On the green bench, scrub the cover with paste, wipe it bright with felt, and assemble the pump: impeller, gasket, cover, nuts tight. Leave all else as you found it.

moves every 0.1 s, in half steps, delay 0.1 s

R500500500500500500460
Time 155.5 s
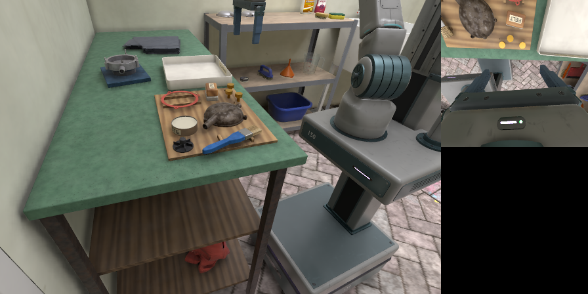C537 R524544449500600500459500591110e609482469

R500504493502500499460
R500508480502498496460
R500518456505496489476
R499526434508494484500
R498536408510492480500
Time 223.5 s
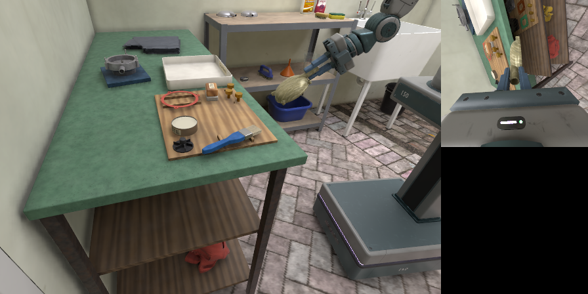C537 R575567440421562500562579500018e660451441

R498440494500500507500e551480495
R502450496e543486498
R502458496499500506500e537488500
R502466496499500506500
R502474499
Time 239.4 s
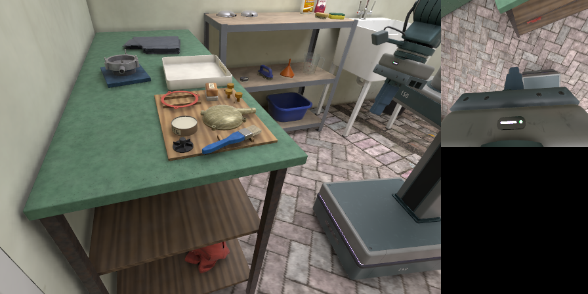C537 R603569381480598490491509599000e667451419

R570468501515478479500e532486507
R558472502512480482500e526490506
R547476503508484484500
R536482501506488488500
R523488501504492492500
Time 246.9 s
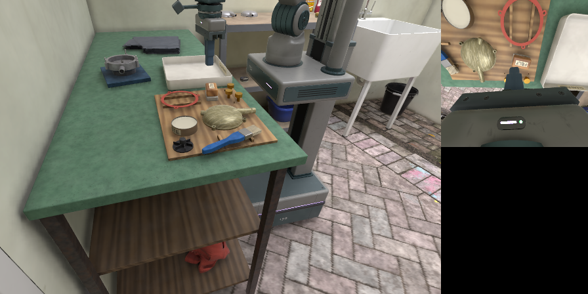C537 R496561435500600500458500591000e546447482

hold
hold
hold
hold
hold
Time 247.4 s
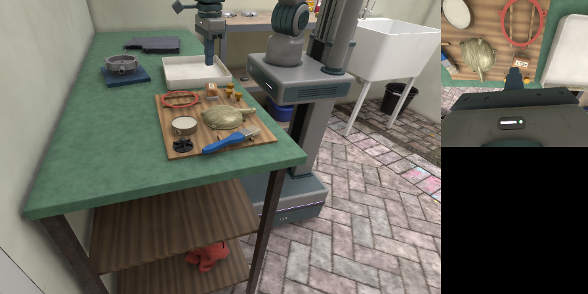C537 R496561435500600500458500591000e546447482

hold
hold
R501504502500492500540 B500500500
R501508504500484500540
R500514507500468500540
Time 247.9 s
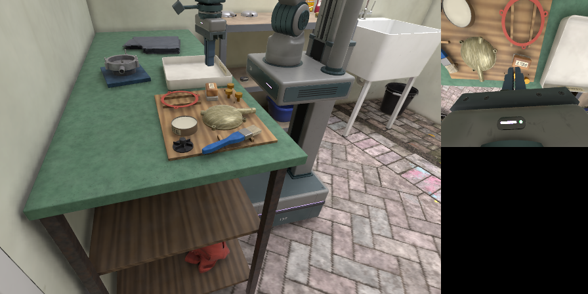C537 R496561435500600500455500589018e546447482

R501520509500454500520
R503528510500442500500
R504532512500436500500
R502532513500432500500
R502532513500430500500
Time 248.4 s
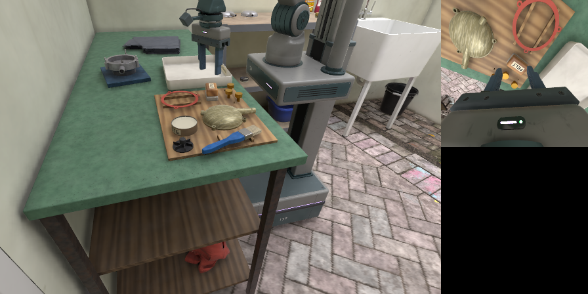C537 R497568438500600500416500555054e542448482

R502532513500428500500
R502532513500430500500
R504528512500438500500
R503524510500446500500
R502518506501462502500
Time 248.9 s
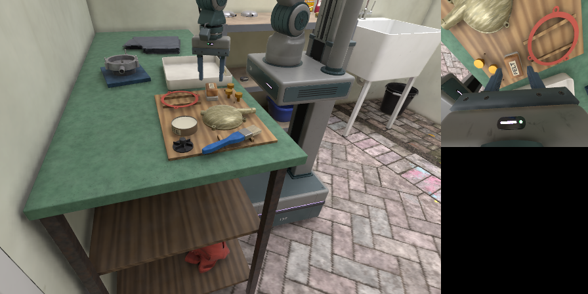C537 R497575441500600500400500504054e537449482

R501512504500476500500
R501506502500488500500
hold
hold
hold
R500502500
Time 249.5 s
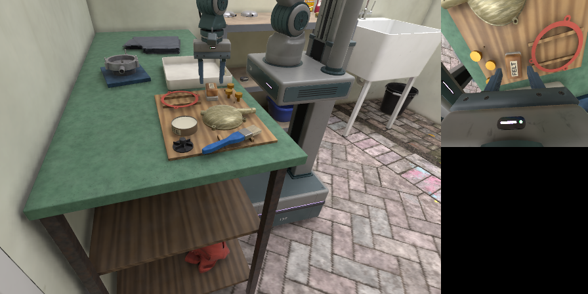C537 R498578442500600500401500488054e535450482

R500508500
R502518499
R502526499
R502528499
R500528500
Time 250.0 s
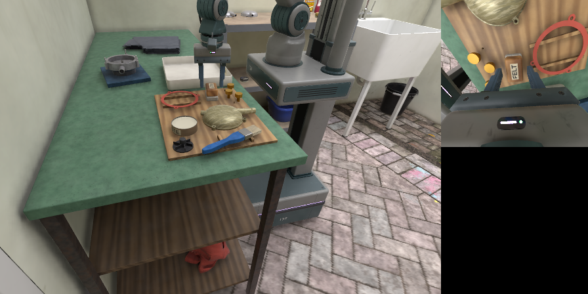C537 R498582441500600500401500489054e533451480

R500522500
R500516500
hold
hold
hold
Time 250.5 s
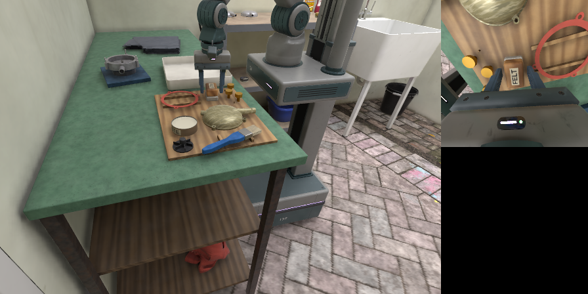C537 R498586441500600500401500489054e530454478

R500500500500498500460
R500500500500498500460
R498500501500500500460
R498500501500502500490
R500500500500500500490
R500500500500500500490
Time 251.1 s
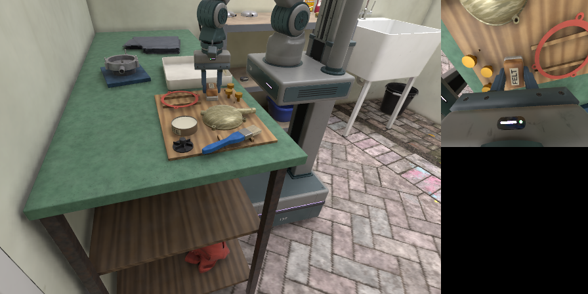C537 R498586441500600500401500488036e530454478

hold
hold
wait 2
R500494500
R500486500
R502474499
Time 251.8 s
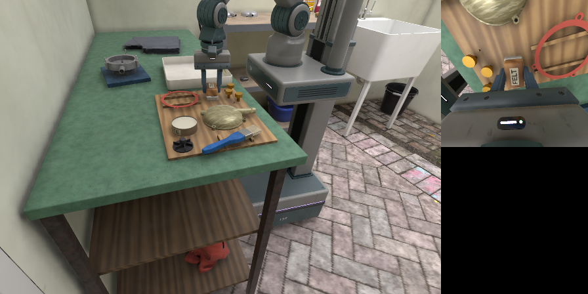C537 R498585441500600500401500488036e530454478

R501464494
R505456479
R511454460
R520460432
R523472409
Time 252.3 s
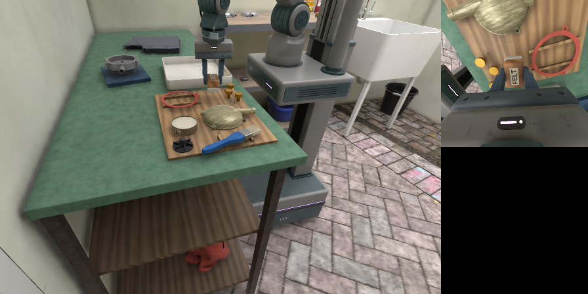C537 R499575436500600500401500488036e535450481

R527488394
R528502391500500500500
R527512404
R520518422
R513516449
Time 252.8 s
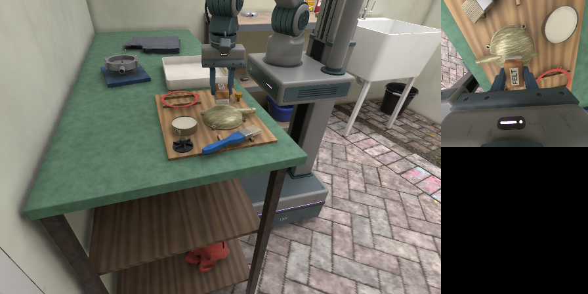C537 R506574410500600501401500488036e535455469

R507512473
R505506489
hold
hold
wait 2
R500502500
